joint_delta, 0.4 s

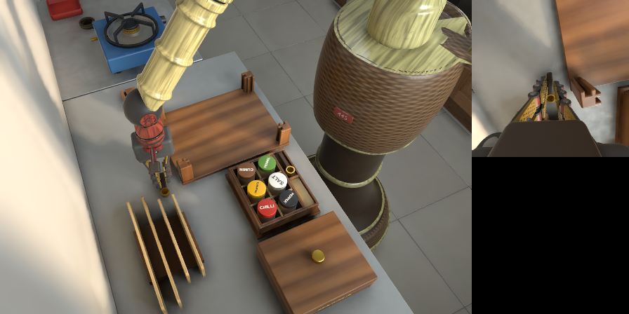R joints 21 49 32 63 0 36 101, 666 -250 31, 0 0 -100, -84 54 -1, 14. Torso joints 345. Base. Camera 935 281 917, -42 -40 -82, -69 72 0

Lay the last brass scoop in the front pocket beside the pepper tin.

R500492499504500505500486 B500500500
